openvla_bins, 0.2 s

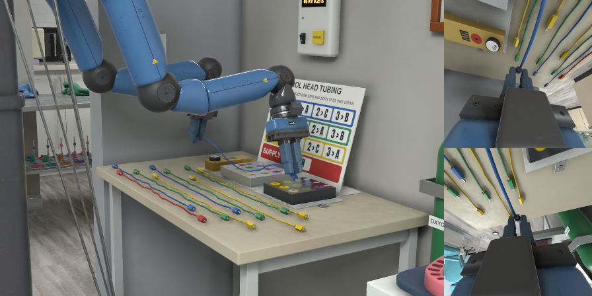R 172 50 1525, 14 98 -13, 91 -8 40, 14. L -81 -39 1960, -20 87 46, -82 11 -57, 14. Base. Camera 466, 1 -98 -20

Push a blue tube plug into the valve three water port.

137 114 126 151 139 139 1 139 116 122 108 118 110 0 128 128 128
